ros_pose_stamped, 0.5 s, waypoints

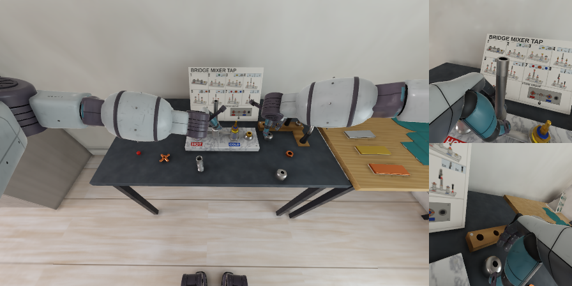R 740 -292 851, 1 -1 -100, 63 -77 2, 60, tips 21 18 153, 34 98 154, 9 99 155. L 722 3 902, 29 -48 -82, -86 -50 -1, 22, tips 26 -35 153, 33 -75 154, 8 -80 153. Base. Head 1 52. Camera 204 1 1407, 62 1 -78, 2 -100 0
right_pose: {position: {x: 0.7404, y: -0.2923, z: 0.8508}, orientation: {x: 0.941, y: 0.337, z: 0.003, w: 0.008}}
right_gripper: {position: 0.0600}
right_thumb: {thumb_x: 0.0212, thumb_y: 0.0179, thumb_z: 0.1531}
right_index: {index_x: 0.0338, index_y: 0.0980, index_z: 0.1545}
right_middle: {middle_x: 0.0093, middle_y: 0.0985, middle_z: 0.1547}
left_pose: {position: {x: 0.7224, y: 0.0027, z: 0.9023}, orientation: {x: 0.828, y: -0.477, z: 0.260, w: 0.143}}
left_gripper: {position: 0.0224}
left_thumb: {thumb_x: 0.0259, thumb_y: -0.0347, thumb_z: 0.1533}
left_index: {index_x: 0.0331, index_y: -0.0749, index_z: 0.1544}
left_middle: {middle_x: 0.0078, middle_y: -0.0801, middle_z: 0.1525}
base: {forward: 0.0000, left: 0.0000, turn_left: 0.000}
head: {pan: 0.017, tilt: 0.901}

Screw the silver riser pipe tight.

right_pose: {position: {x: 0.7398, y: -0.2921, z: 0.8513}, orientation: {x: 0.942, y: 0.337, z: 0.003, w: 0.008}}
right_gripper: {position: 0.0598}
right_thumb: {thumb_x: 0.0214, thumb_y: 0.0176, thumb_z: 0.1531}
right_index: {index_x: 0.0338, index_y: 0.0975, index_z: 0.1545}
right_middle: {middle_x: 0.0092, middle_y: 0.0982, middle_z: 0.1546}
left_pose: {position: {x: 0.7232, y: 0.0038, z: 0.9050}, orientation: {x: 0.721, y: -0.625, z: 0.227, w: 0.195}}
left_gripper: {position: 0.0020}
left_thumb: {thumb_x: 0.0224, thumb_y: -0.0658, thumb_z: 0.1424}
left_index: {index_x: 0.0309, index_y: -0.0609, index_z: 0.1496}
left_middle: {middle_x: 0.0079, middle_y: -0.0699, middle_z: 0.1498}
base: {forward: 0.0000, left: -0.0001, turn_left: -0.001}
